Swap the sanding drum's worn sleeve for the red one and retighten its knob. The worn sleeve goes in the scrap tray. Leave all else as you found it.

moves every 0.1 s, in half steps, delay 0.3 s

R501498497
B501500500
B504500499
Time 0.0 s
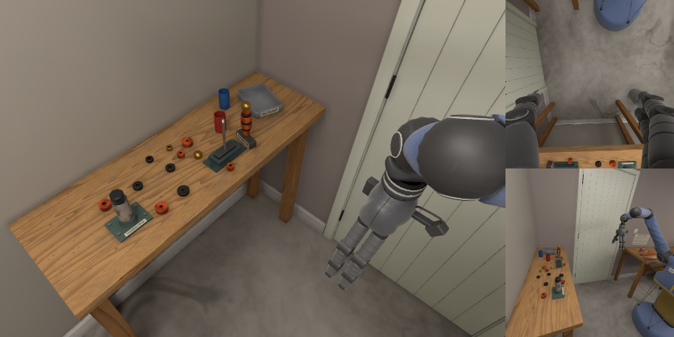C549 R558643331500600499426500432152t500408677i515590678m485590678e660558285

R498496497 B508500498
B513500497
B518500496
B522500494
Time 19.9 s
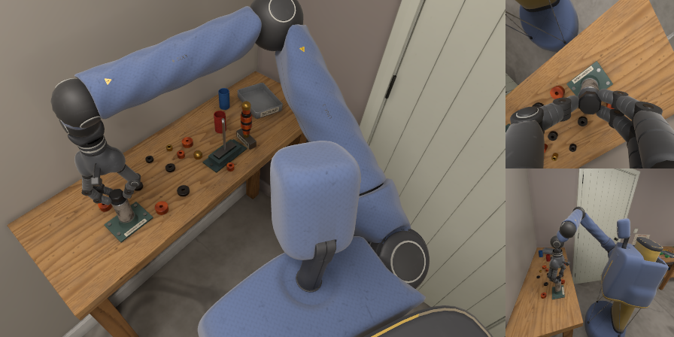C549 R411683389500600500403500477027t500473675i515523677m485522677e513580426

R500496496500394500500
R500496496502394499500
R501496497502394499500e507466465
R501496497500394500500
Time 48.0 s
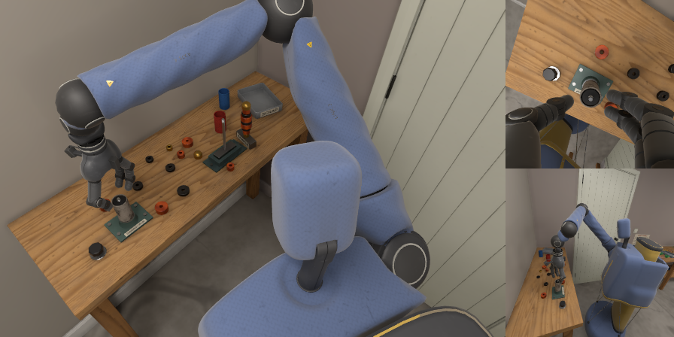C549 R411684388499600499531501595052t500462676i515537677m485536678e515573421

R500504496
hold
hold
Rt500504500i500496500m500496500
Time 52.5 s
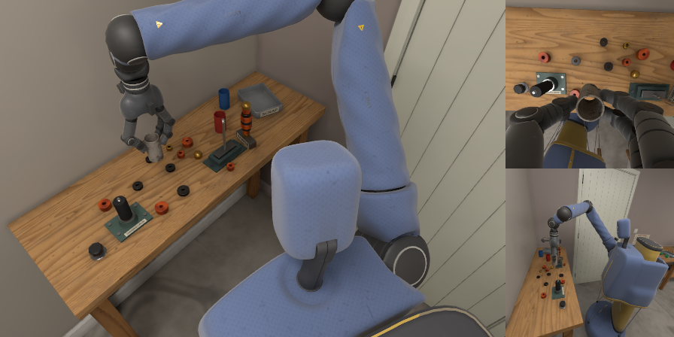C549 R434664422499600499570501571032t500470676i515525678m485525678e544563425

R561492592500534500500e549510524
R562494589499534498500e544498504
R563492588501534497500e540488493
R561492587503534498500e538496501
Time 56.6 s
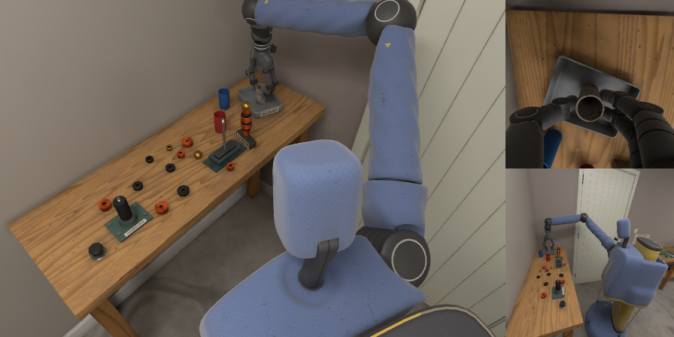C549 R510701535503600501573499431033t500470676i515525678m485525678e586595457

R500458496t500496500i500505500m500505500
R493444492500494500500t500488500i500516500m500515500
R486442485500486500500t500491500i500514500m500513500
R470458464498474501500i500510500
R451478445498464501500i500503500
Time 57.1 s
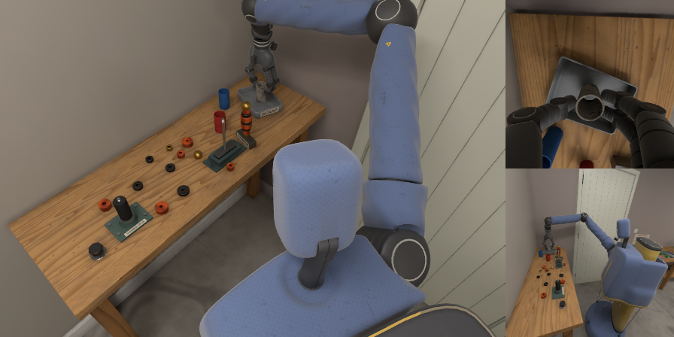C549 R510698535503600501573499431040t500466676i515528678m485529678e586593456

R436490431498456501500e483480487
R430494425498454501500e480480486
R429494423499452503500e480484489
R432496424499452503500e478486490
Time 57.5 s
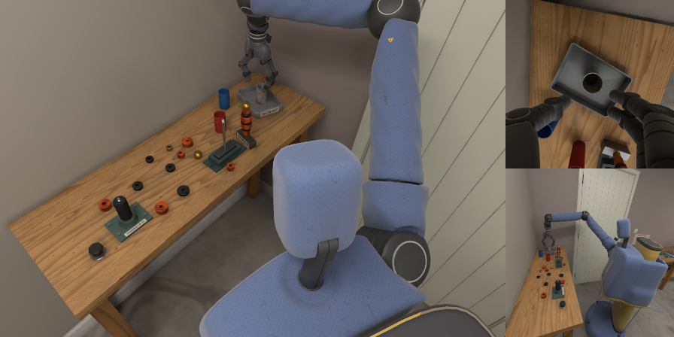C549 R504689529502600501583499445062t500457676i515542678m485541678e584587452

R432496424498452501500
R430496425498452501500
R431496427498454501500
R438496430498458501500
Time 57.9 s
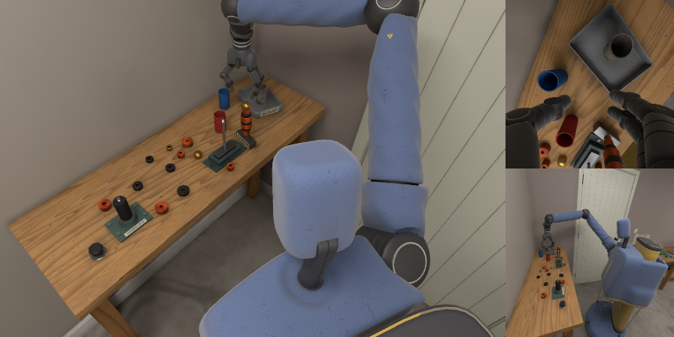C549 R490689514501600501597500476062t500457676i515542678m485542678e580582448

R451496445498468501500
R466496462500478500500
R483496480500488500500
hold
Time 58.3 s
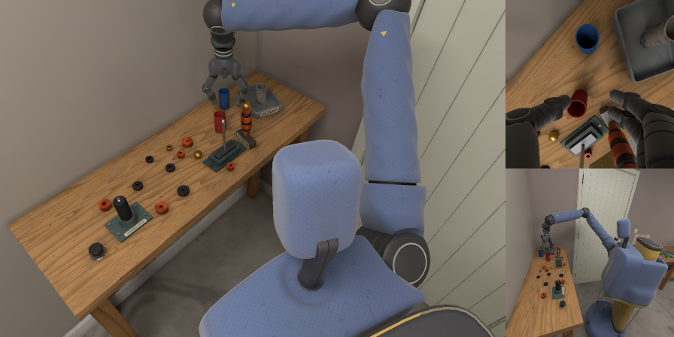C549 R477689499500600500600500509062t500457676i515542678m485542678e573578445

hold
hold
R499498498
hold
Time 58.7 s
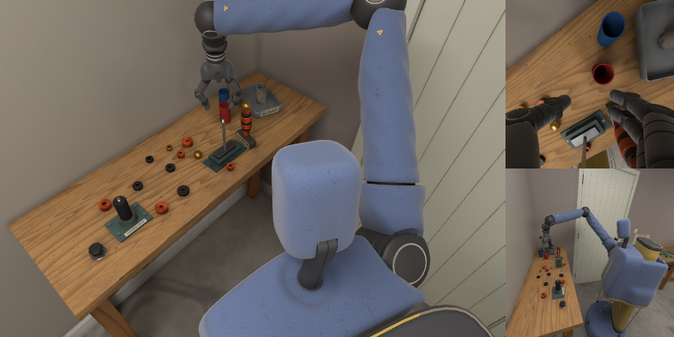C549 R472688494500600500598499520062t500457676i515542678m485542678e570577444

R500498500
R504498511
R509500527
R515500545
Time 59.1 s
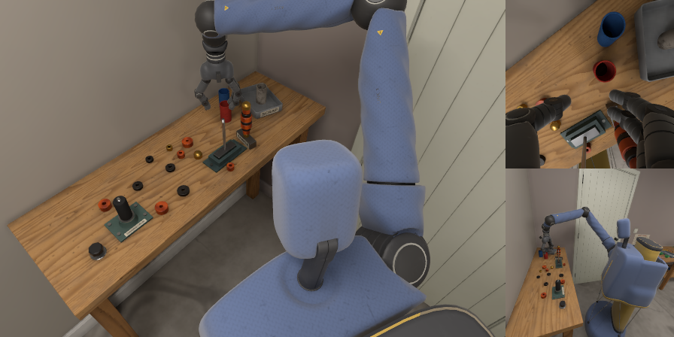C549 R472688494500600500598500520062t500457676i515542678m485542678e570577444

R516500555e499532526
R514500547e500534528
R512502532500500500500e497524518
R506498515
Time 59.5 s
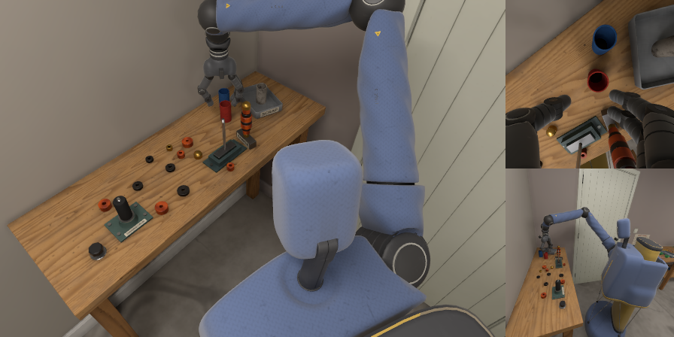C549 R475689501500600500598500520062t500457676i515542678m485542678e570578445

hold
R498496497
hold
hold
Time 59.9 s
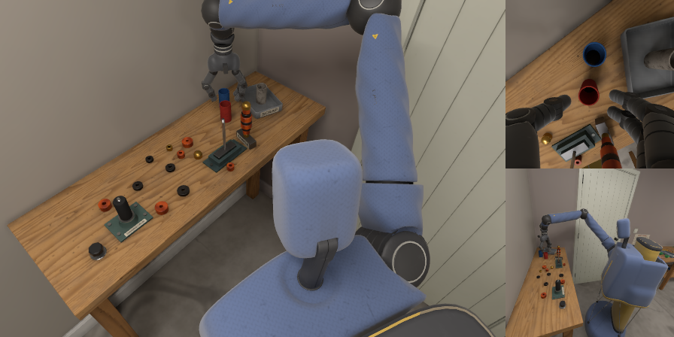C549 R477690508500600499598500520062t500457676i515542678m485542678e570583449

hold
R498510497t500501500i500499500m500499500
R496526498t500507499i500495499m500495499
R497544499t500502500i500498500m500499500
R499550498t500508499i500494499m500494499
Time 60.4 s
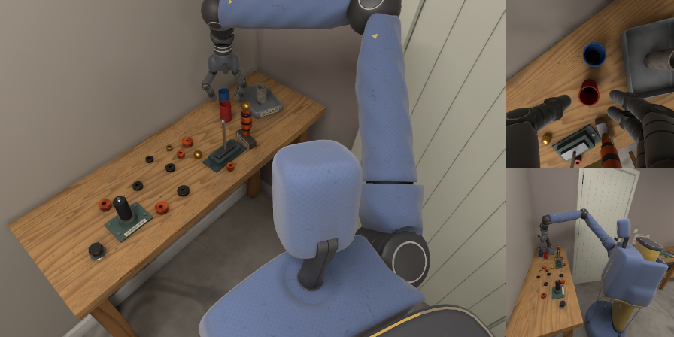C549 R477690508500600500598500520062t500457676i515542678m485542678e570583449

R499544498t500499501i500499501m500499501
R500530496t500505500i500496500m500497500
R500514496t500497501i500501501m500501501
Ri500501500
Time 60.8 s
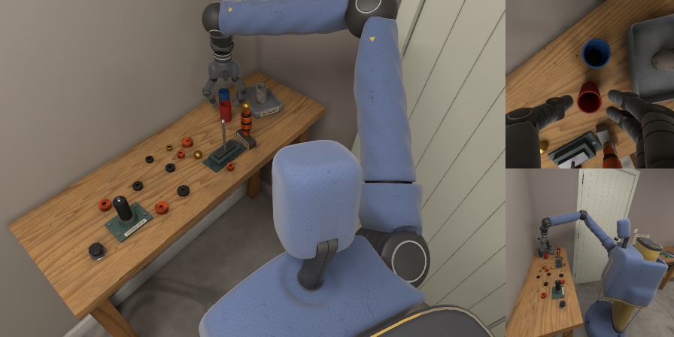C549 R476698508500600500598500520055t500462676i515538678m485539677e570587452

hold
hold
hold
hold
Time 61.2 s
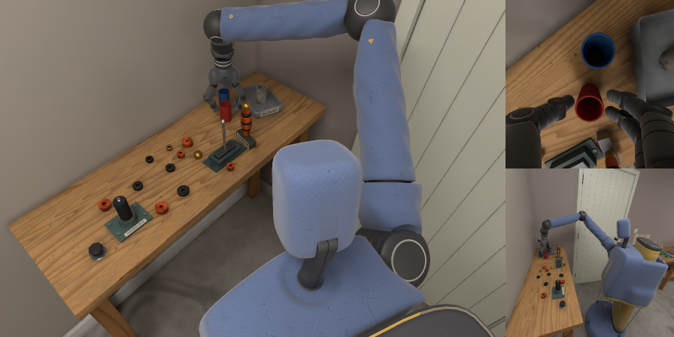C549 R476702508500600500598500520053t500462677i515537678m485538678e571589453

Rt500505500i500495500m500495500
hold
Rt500505500i500495500m500495500
Rt500505500i500495500m500495500
Rt500505500i500495500m500495500
Rt500505500i500495500m500495500
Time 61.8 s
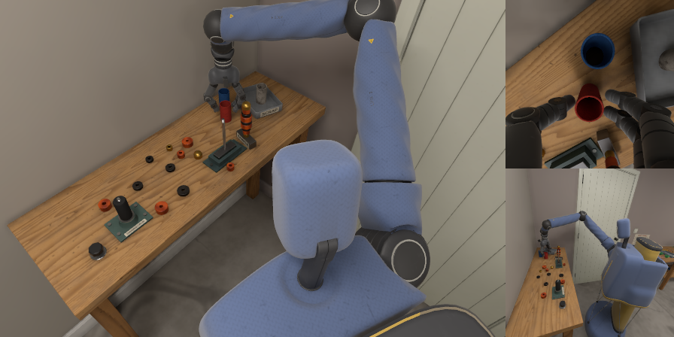C549 R476702508500600500598500520047t500465677i515534678m485534678e571589453

Rt500505500i500495500m500495500
Rt500501500i500495500m500495500
Rt500503499i500498499m500498499
Rt500509497i500495498m500494498
Rt500515495i500492497m500491497
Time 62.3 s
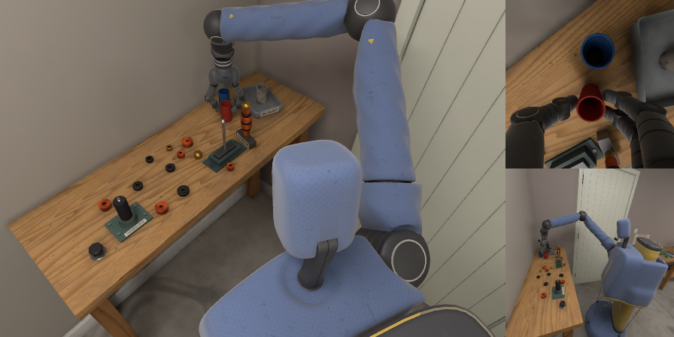C549 R476702508500600500598500520035t500470677i515528678m485528679e571589453

Rt500515495i500490497m500490497
R498484497m500489497
R498462497i500490497
R496444489500496500500
R488440475500490500500
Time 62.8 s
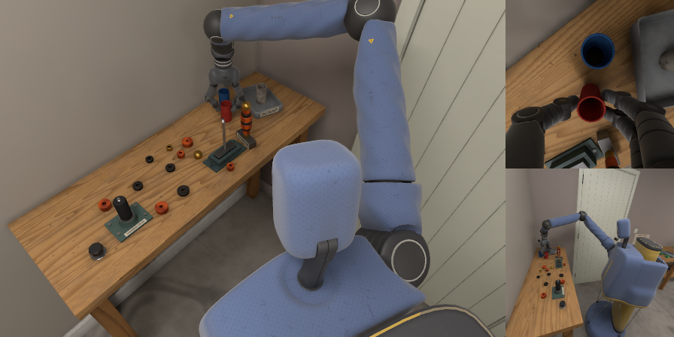C549 R476702508500600500598500520033t500472676i515527678m485528678e571589453

R473448451500484500500
R457460423502478499500e478468474
R447470406500476500500e475470473
R444472401500474500500e474474476
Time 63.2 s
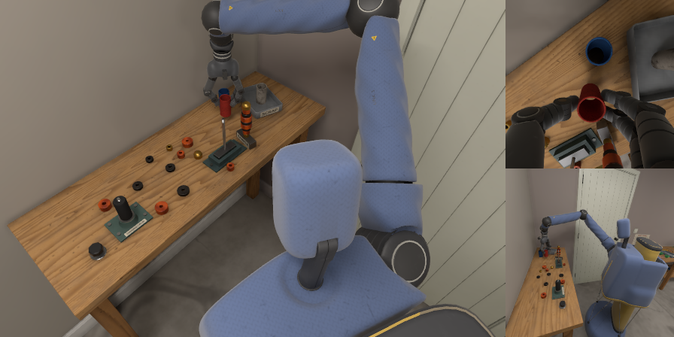C549 R475693506500600500597500523032t500472676i515527678m485528678e570584450

R447474401499474498500
R447474401499474498500
R446474400498474501500
R446474400498474501500
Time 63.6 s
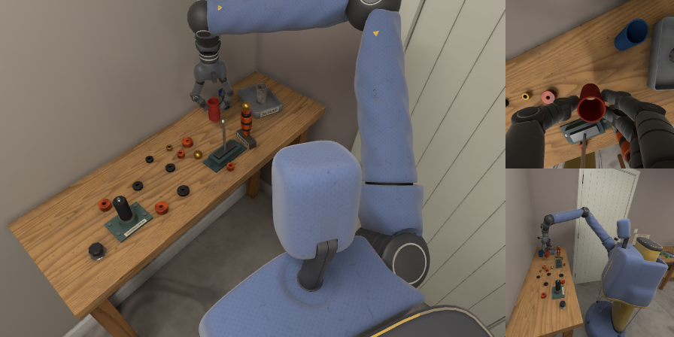C549 R466686489500600501592500539032t500472676i515527678m485528678e567577444

R447472401498474501500
R444472401498474501500
R444474401500474500500e458478469
R445474402500474500500e456476465
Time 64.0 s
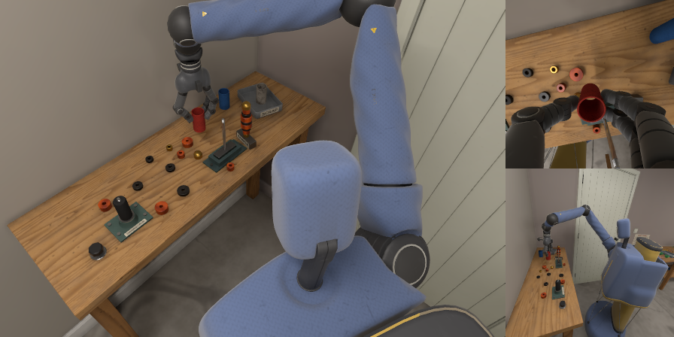C549 R455681468500600501583500556032t500472676i515527678m485528678e561572438

R447474401497474499500
R447476401497474499500
R444478401498474501500
R446478400500474500500
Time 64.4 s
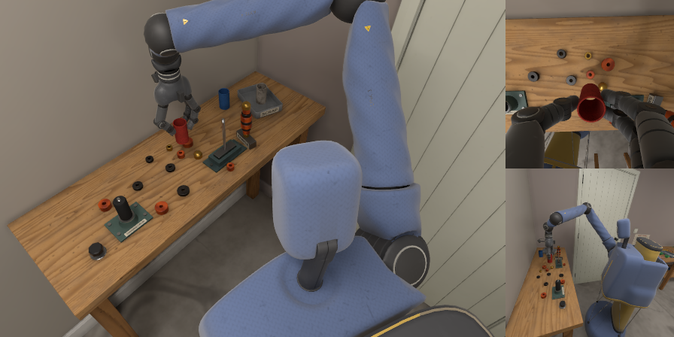C549 R443676448500600501571499570032t500472676i515527678m485528678e553566431

R446480400500474500500
R444482401498474501500
R444488401498474501500
R446492400498474501500
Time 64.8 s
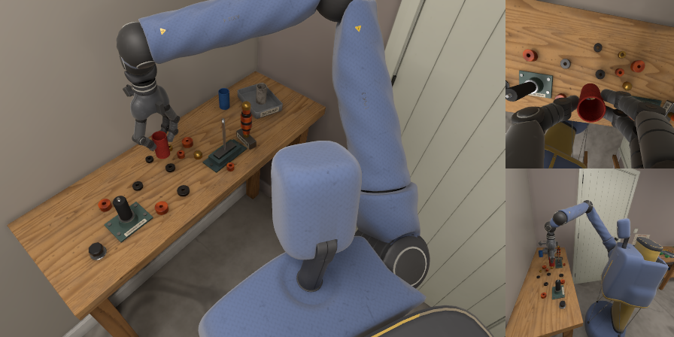C549 R432672428500600501556499583032t500472676i515527678m485528678e543563423

R446496400500474500500
R448498403500476500500e444494456
R455500415498478501500
R465500437498484501500
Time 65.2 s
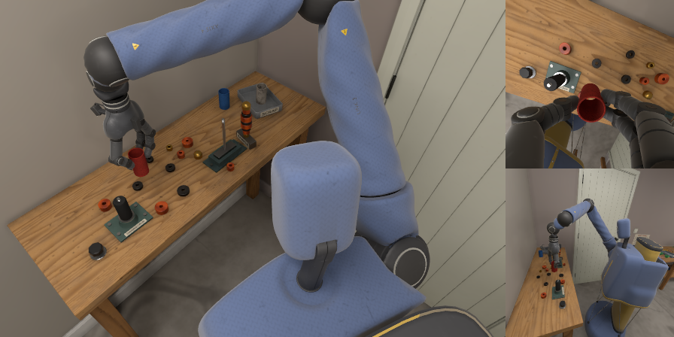C549 R421669407500600500540500592032t500472676i515527678m485528678e532560415

R479500461498490501500
hold
R500498496
hold
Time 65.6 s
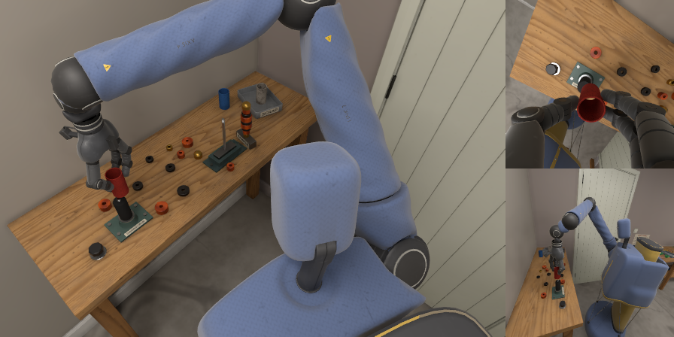C549 R412669390500600500525499597032t500472676i515527678m485528678e522559406

hold
R499508494502500499500
R498518492
R499524494
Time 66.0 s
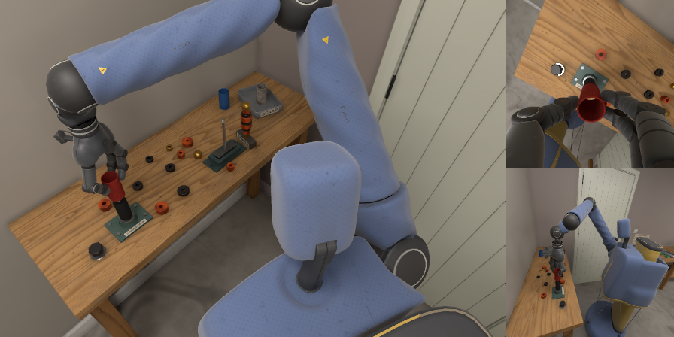C549 R411669388500600500523500597032t500472676i515527678m485528678e521559406

R501520497
R502518499
R501516497
R501516497
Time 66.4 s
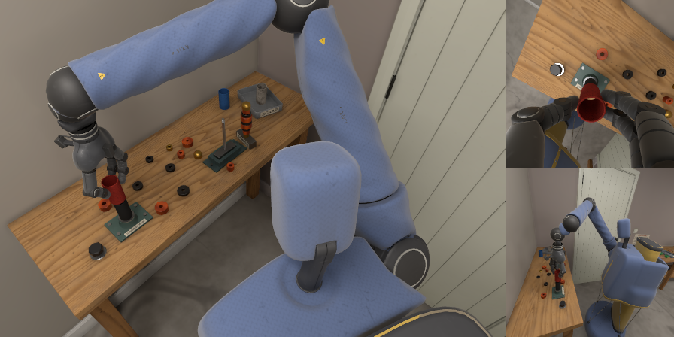C549 R410673388501600501523499597032t500472676i515527678m485528678e519560406

R499518498
R499524498
R499526498
R501518497
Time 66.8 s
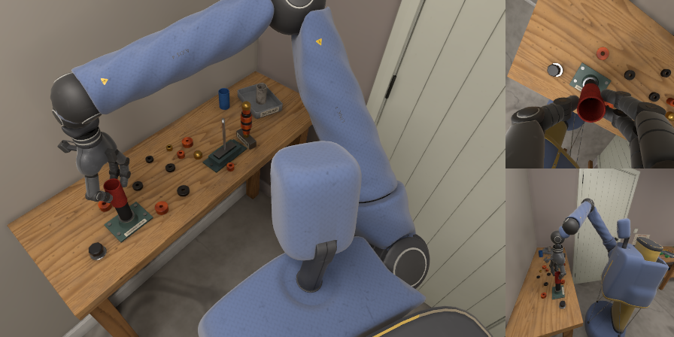C549 R410677388500600501523499597032t500472676i515527678m485527678e518562408

hold
hold
hold
R499518498
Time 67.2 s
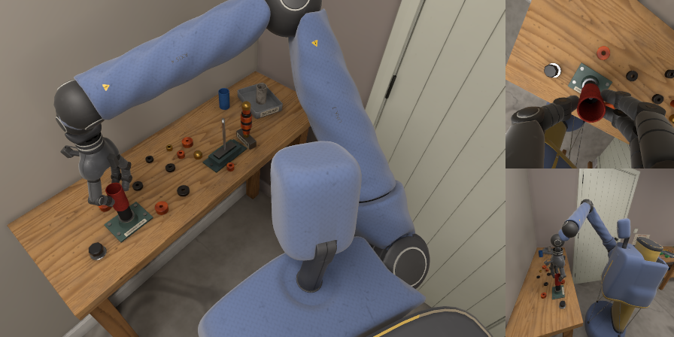C549 R410681388501600501523499597032t500472676i515527677m485527678e517564410

R499538498
R499550498
R501548497
R501540497
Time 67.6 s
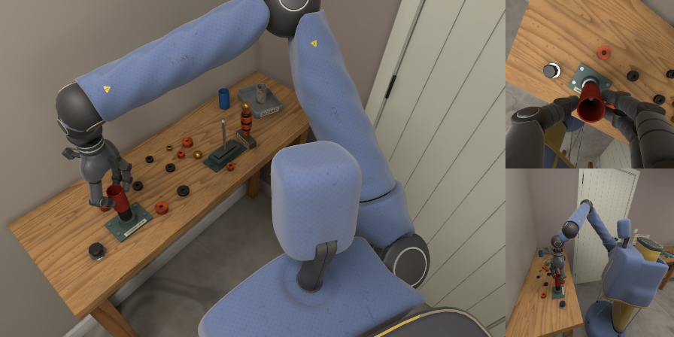C549 R410683388500600501523499597032t500472676i515527677m485527678e517564410

R500530496
R500524496
R501518497
R501510497
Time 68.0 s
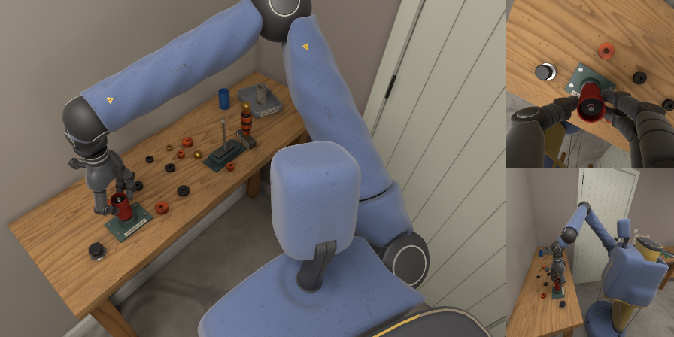C549 R410692388501600501523499597032t500472676i515527677m485527678e514569414

hold
R501508497502500499500
hold
Rt500509498i500493499m500491498
R501502497t500503499i500497499m500497499
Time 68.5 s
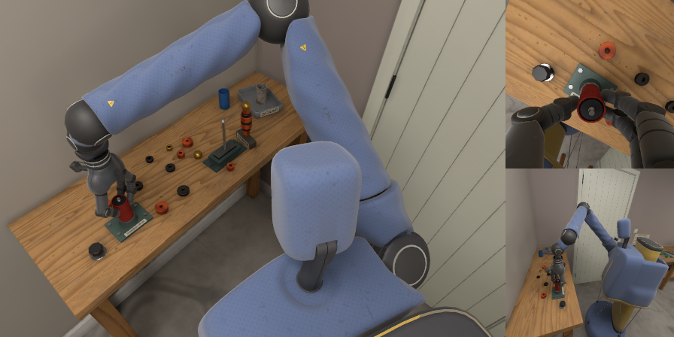C549 R410694388500600501523499597032t500473676i515527677m485527678e513570415

R501496497t500499500i500501500m500501500
R501496497t500498500i500502500m500502500
R501492497t500497500i500503500m500503500
R501476497t500496500i500504500m500504500
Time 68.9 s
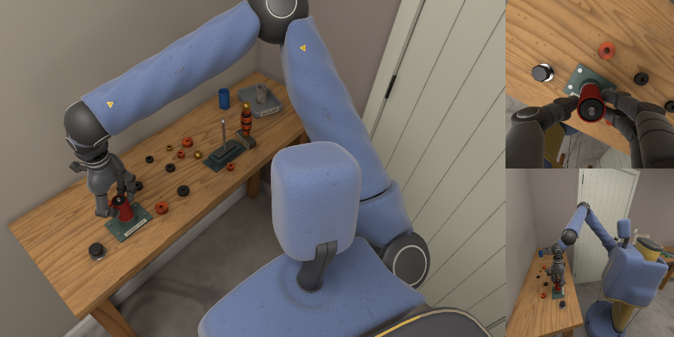C549 R410694388500600501523498597032t500472676i515527678m485527678e513570414

R500458496t500488500i500512500m500511500
R499438494500496500500t500490500i500510500
R496430489500490500500
R484444472500480500500
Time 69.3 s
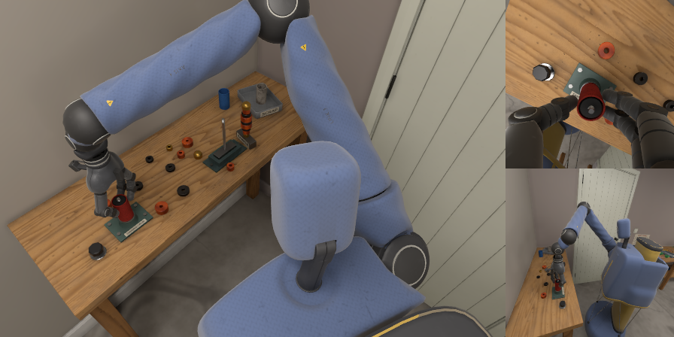C549 R410692388501600501523499597040t500468676i515530678m485531678e513569414

R472472452500474500500
R459502434498466501500
R454524422498462501500
R455542424500462500500e441512458
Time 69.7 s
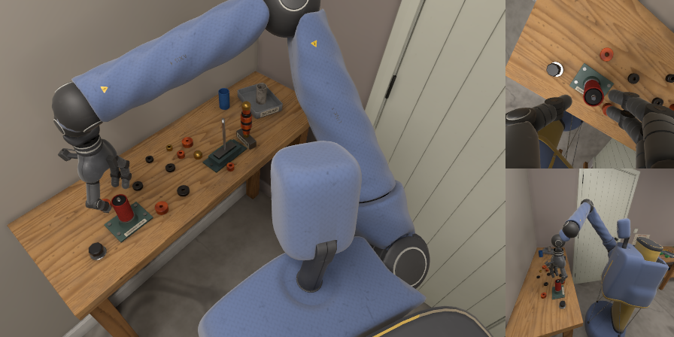C549 R409680385500600501516499599059t500459676i515540678m485540678e516563408

R460552433500462500500e441520467
R471562447500464500500e443542501
R481568465498468501500e448562533
R489560481498474501500e459562545
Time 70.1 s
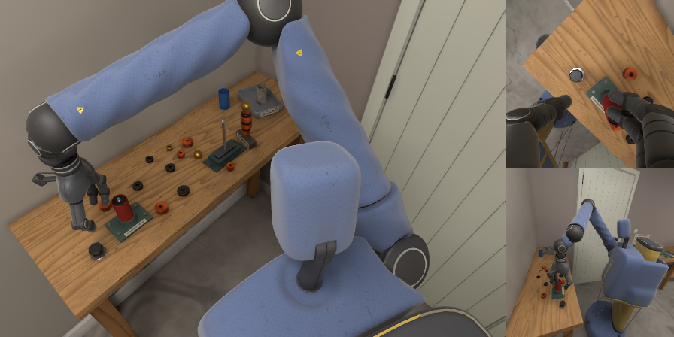C549 R400684371500600501490500600059t500458676i515540678m485540678e506564399

R498544492498482501500e474544531
R501522495501490502500e489520516
Re496508505
hold
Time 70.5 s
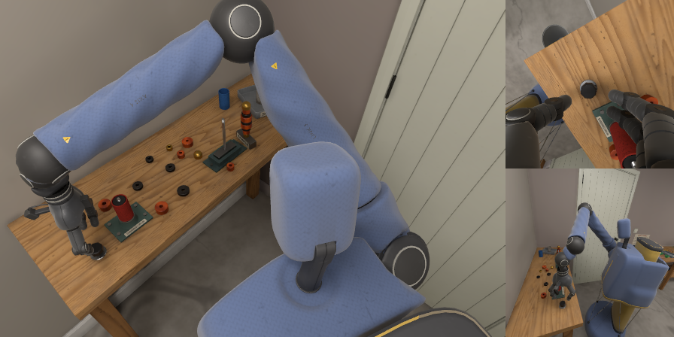C549 R395697363500600500467500595059t500458676i515540678m485540678e495574401

hold
hold
hold
R502498499
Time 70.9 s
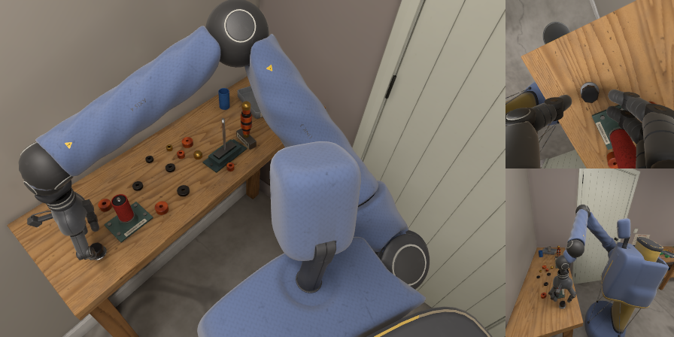C549 R395700362500600500463500593059t500458676i515540678m485540678e494576403

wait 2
R502520499500508500500t500504500i500495500m500495500
R503542501500516500500
R503550501499514498500t500504500m500495500
R500540500500508500500i500499500m500499500
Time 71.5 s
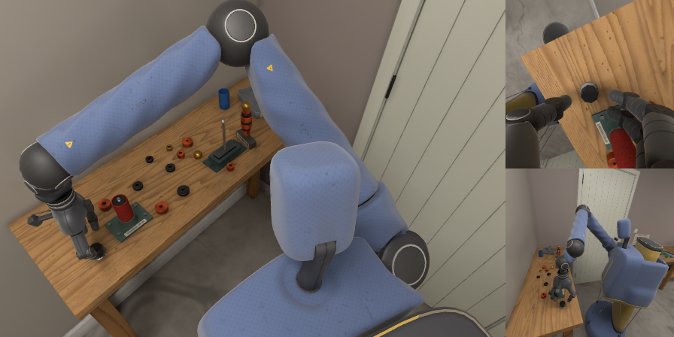C549 R395700363500600500463500593059t500458676i515540678m485540678e494576403

R501522497t500506499i500496499m500495499
Rt500502500i500498500m500498500
Rt500506499i500494499m500494499
Rt500498501i500501501m500501501
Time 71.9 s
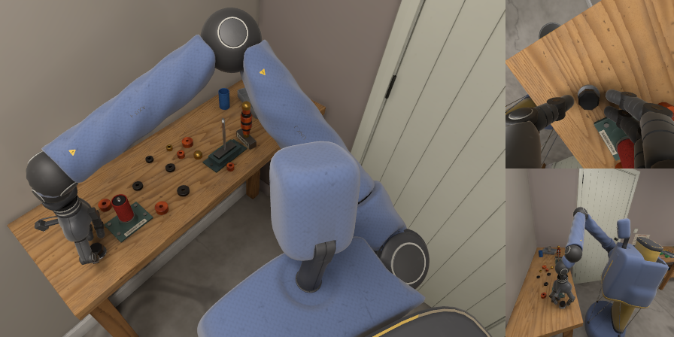C549 R396709363500600500472500596051t500462676i515536678m485536678e490582406

Rt500502501i500498501m500497501
R501500497t500510501i500490501m500490501
Rt500504499i500497499m500497499
R501502497t500514496i500489497m500489497
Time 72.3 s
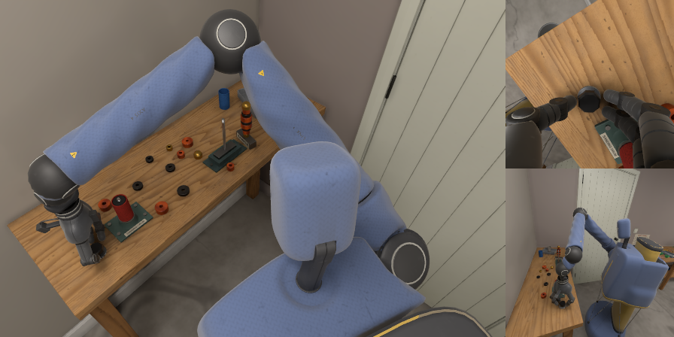C549 R396710363500600500472500596043t500467676i515532677m485532678e490582407

Rt500523491i500481494m500481494
Rt500530488i500476492m500476492
R501500497t500528488i500477492
Ri500477492
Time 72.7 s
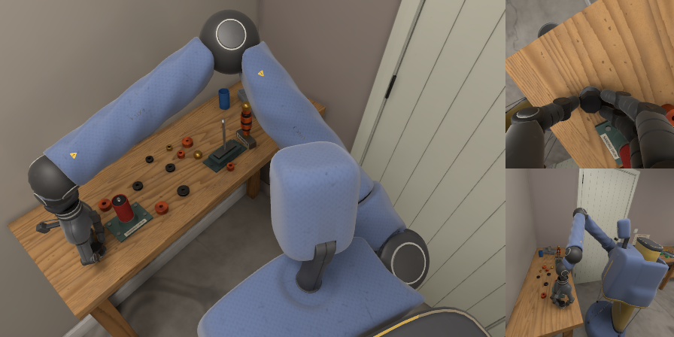C549 R396711363500600500472500596031t500473676i515527677m485526677e490582407

R502498499
hold
R502494499
R501474497
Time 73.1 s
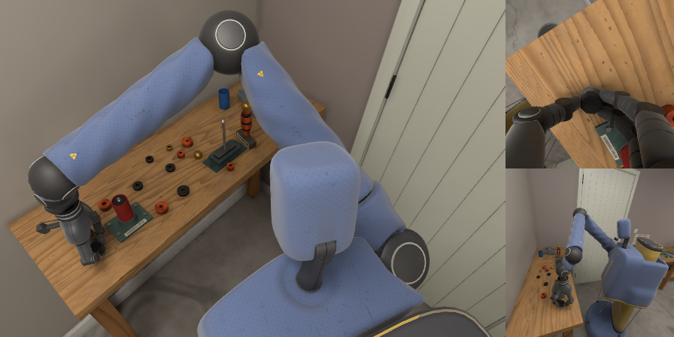C549 R395711363500600500472500596027t500475675i515525677m485524677e490583406

R502450499
R504420502500494500500
R507400508500488500500
R515398521500486500500
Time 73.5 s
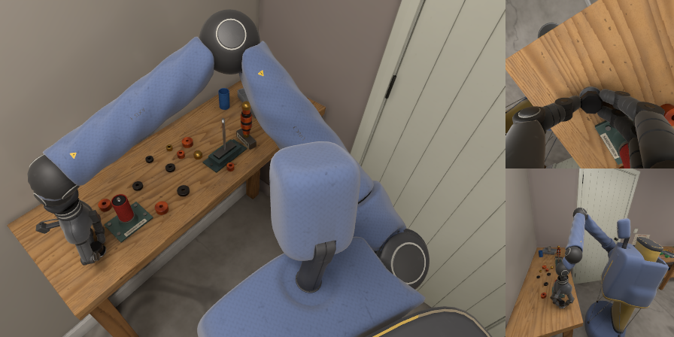C549 R395709363500600500472500596027t500475675i515525677m485524677e490582406

R525410539500484500500
R537428559500484500500
R545442573499484498500
R550456582499486498500
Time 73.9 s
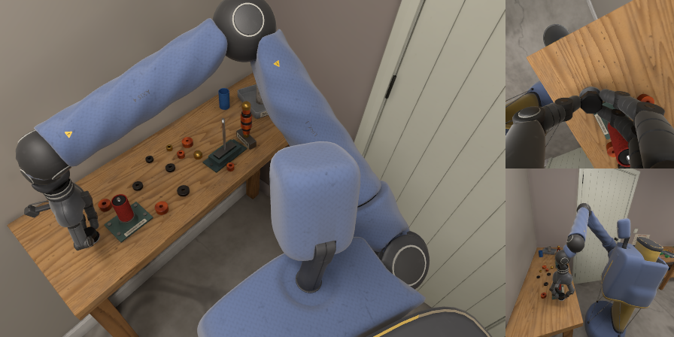C549 R397691365500600500465500594027t500475675i515525677m485524677e499572403

R548466578502486499500
R536490558502488499500
R522510533502492499500
R508514514
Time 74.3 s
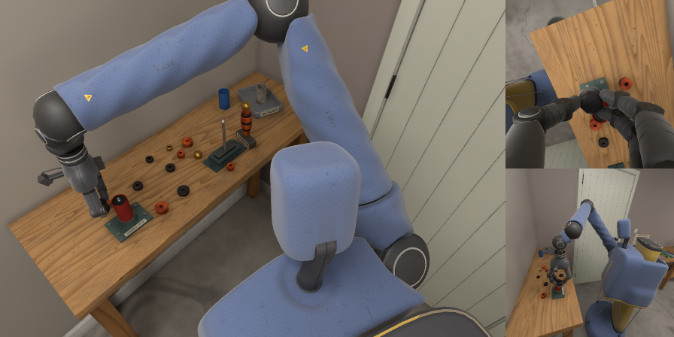C549 R405678380500600499455500589027t500475675i515525677m485524677e513564406

hold
hold
hold
hold
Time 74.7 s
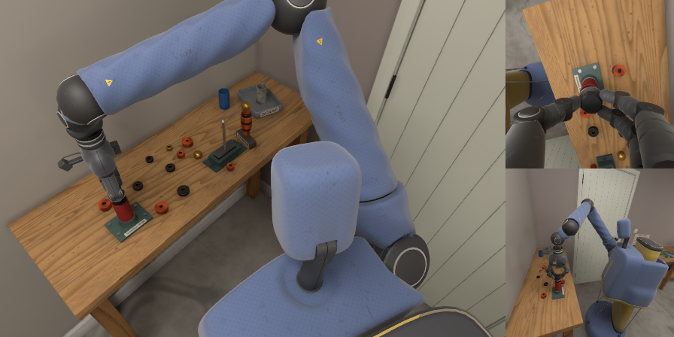C549 R411679389500600500450500586027t500475675i515525677m485524677e519563410

hold
R498498497
hold
hold
hold
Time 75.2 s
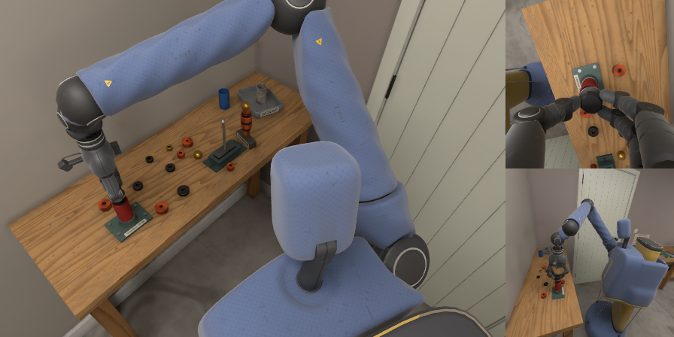C549 R411679389500600500450500586027t500475675i515525677m485524677e519562409

R501502495
R503506494503498501500
R503510494
R502510496501500502500
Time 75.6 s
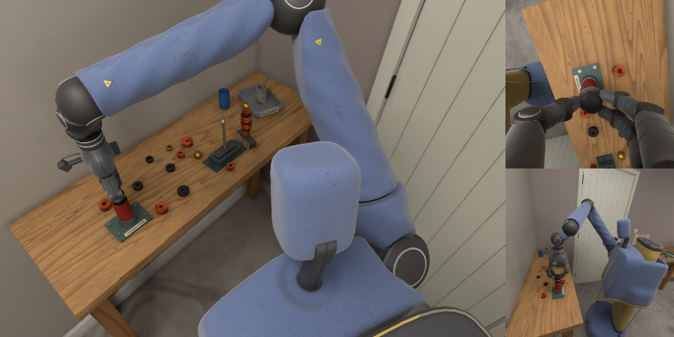C549 R411679388500600500450500586027t500475675i515525677m485524677e519562409

R501508497
R500506500500504500500
R501504497500516500500
R500500496500534500500
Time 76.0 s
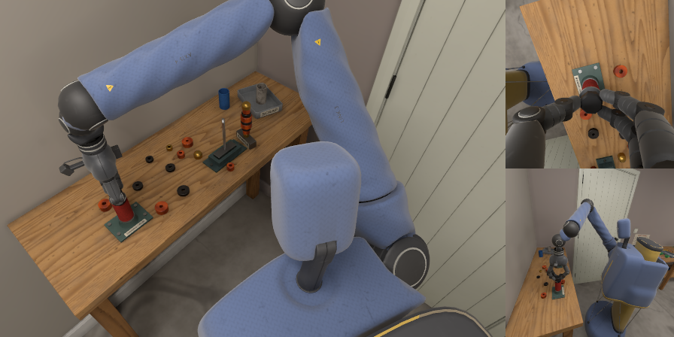C549 R411681388499600501449499586027t500475675i515525677m485524677e519563410

R498500497500564500500
R497500495500592500500
R497500495500604500500
R498500497500608500500
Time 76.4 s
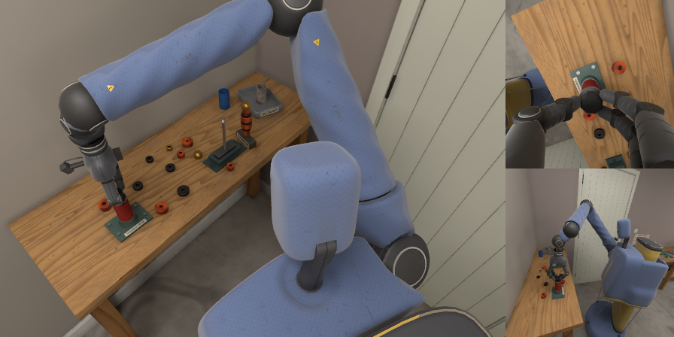C549 R411682388499600501465499594027t500475675i515525677m485524677e518564412

R496500498500608500500
R496500498500608500500
R496500498498606501500e486534527
R497500499498604501500
